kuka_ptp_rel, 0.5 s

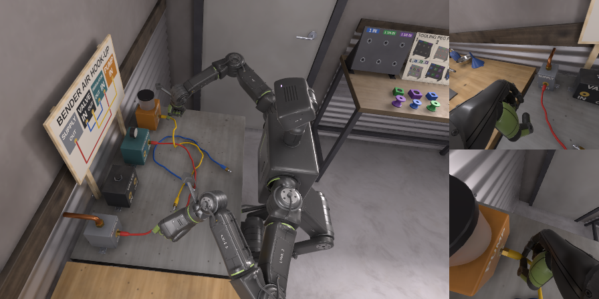R joints 110 50 -118 96 -99 81 -28, 544 -311 919, 35 31 -89, -12 -92 -37, 0, tips 18 37 106, 19 53 109, 6 45 62, -10 43 56, -22 42 51. L joints 95 80 -70 136 67 -91 105, 418 305 1052, 31 -31 -90, -71 -70 0, 12, tips 17 -27 107, 17 -66 108, 6 -44 74, -10 -40 66, -22 -39 60. Torso joints 361. Base. Camera 277 686 1911, -2 -64 -76, -99 -7 9

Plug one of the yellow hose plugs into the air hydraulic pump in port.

R: PTP_REL {A1 -0.92, A2 -1.81, A3 0.58, A4 -4.68, A5 1.39, A6 -0.39, A7 -4.79}
R: GRIP(0.2)
L: PTP_REL {A1 -0.03, A2 -0.10, A3 -0.05, A4 -0.11, A5 -0.06, A6 0.01, A7 -0.01}
L: GRIP(12.6)
SET_base({forward -0.1, left 0.1, turn_left -0.05})
